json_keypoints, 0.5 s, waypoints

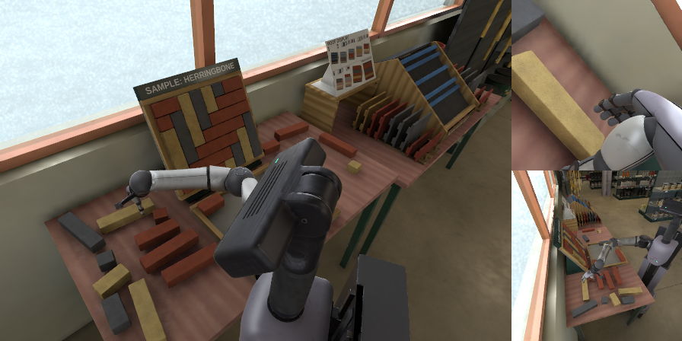R 630 -310 892, -1 0 -100, 83 -56 -1, 74, tips 13 -4 104, 18 82 105, 3 83 105, -11 83 103. Base. Camera 56 273 1720, 19 -73 -66, -95 -30 6
{"arm": {"points": [631.2, -310.4, 1012.5, 591.4, -283.7, 892.9, 669.0, -336.2, 892.0], "thumb": [12.9, -3.7, 104.3], "index": [18.0, 82.1, 105.4], "middle": [3.3, 82.9, 105.5], "ring": [-10.6, 83.1, 102.6]}, "base": [0.0, 0.0, 0.000]}

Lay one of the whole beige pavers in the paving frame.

{"arm": {"points": [683.6, -299.6, 1003.2, 645.7, -272.6, 883.1, 722.2, -326.7, 883.4], "thumb": [13.0, -3.6, 104.9], "index": [18.0, 81.9, 104.7], "middle": [3.2, 82.7, 105.5], "ring": [-10.5, 83.5, 102.4]}, "base": [-0.2, -0.1, 0.000]}
